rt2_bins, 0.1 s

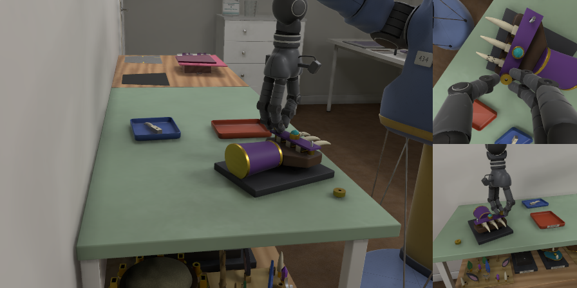R 716 -24 922, 0 -1 -100, 95 32 0, 17, tips 0 -21 177, 15 18 179, -15 18 178. Camera 1366 749 1225, -49 -80 -34, -86 51 3

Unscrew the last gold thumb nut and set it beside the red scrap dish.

0 128 127 128 128 128 164 254 128 131 127 128 126 127 128 129 127
